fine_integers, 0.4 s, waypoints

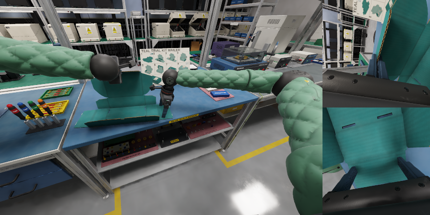R 674 -92 16, 0 21 -98, 100 0 0, 104. L 733 123 243, 91 0 -41, -41 -1 -91, 2. Base. Head -8 38. Camera 144 -12 457, 78 -11 -62, -14 -99 0
67434,-9231,1634,-21091,-21134,-2205,10400,73298,12297,24259,-15153,15100,-9890,206,0,0,0,-1390,6629

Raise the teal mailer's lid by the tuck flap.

67424,-9205,790,-21077,-21138,-2204,10400,81670,12433,19749,-13116,13045,-11407,0,0,-3,3,-1384,6629
